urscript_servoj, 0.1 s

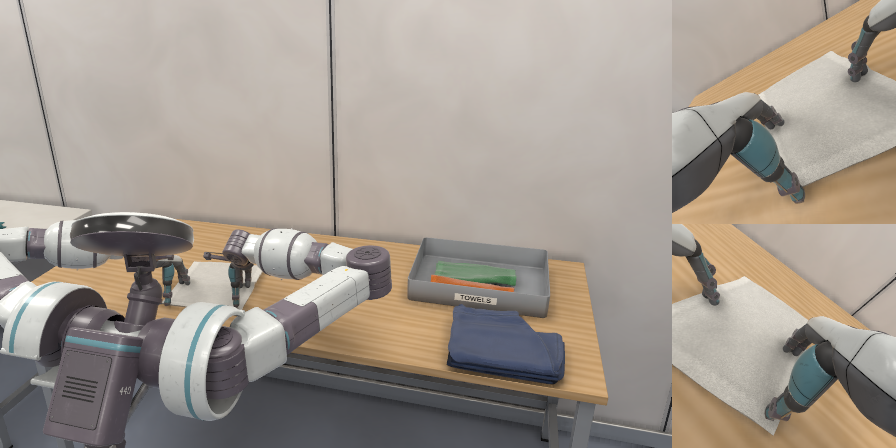R joints 131 32 -95 111 58 -68 74, 750 61 826, -3 8 -100, 97 24 -1, 103, tips 21 -3 153, 30 118 155, 6 124 154. L joints -29 113 61 124 58 -59 75, 712 276 825, 1 -9 -100, -100 -9 -1, 118, tips 21 10 153, 30 -125 155, 6 -132 154. Torso joints 251. Base. Camera -790 -738 1799, 88 26 -40, 28 -96 -2
servoj([2.2798, 0.5509, -1.6588, 1.9349, 1.0094, -1.1929, 1.2977]) # right
rq_move(34) # right
set_thumb([0.021, -0.003, 0.153]) # right
set_index([0.030, 0.118, 0.155]) # right
set_middle([0.006, 0.124, 0.154]) # right
servoj([-0.5126, 1.9755, 1.0657, 2.1669, 1.0200, -1.0349, 1.3044]) # left
rq_move(2) # left
set_thumb([0.021, 0.010, 0.153]) # left
set_index([0.030, -0.125, 0.155]) # left
set_middle([0.006, -0.132, 0.154]) # left
set_torso([0.251])
set_base([0.000, 0.000, 0.0000])

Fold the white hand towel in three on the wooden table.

servoj([2.2903, 0.5521, -1.6471, 1.9353, 1.0277, -1.2029, 1.2892]) # right
rq_move(0) # right
set_thumb([0.021, -0.013, 0.152]) # right
set_index([0.030, 0.127, 0.155]) # right
set_middle([0.006, 0.137, 0.153]) # right
servoj([-0.4931, 1.9745, 1.0698, 2.1674, 1.0450, -1.0450, 1.2910]) # left
rq_move(0) # left
set_index([0.030, -0.126, 0.155]) # left
set_middle([0.006, -0.133, 0.154]) # left
set_base([0.000, 0.000, -0.0002])
